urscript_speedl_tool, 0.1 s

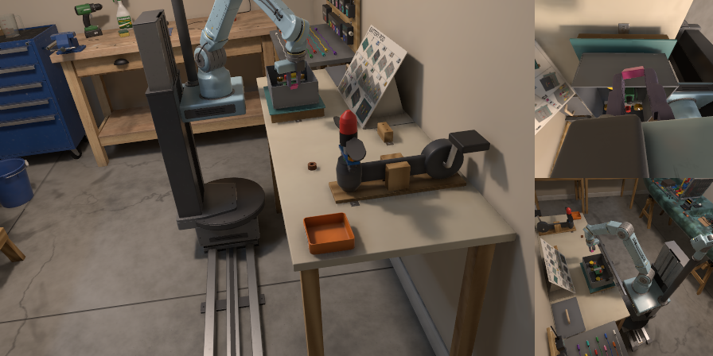R 49 552 1558, -4 99 13, -95 1 -32, 25. Base. Camera 1539, -6 52 85, 99 11 0

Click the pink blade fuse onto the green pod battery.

speedl(in_tool([-0.120, -0.049, -0.054, -0.04, 0.62, -1.21]), a=5)
rq_move(255)
set_base([0.000, 0.000, 0.00])
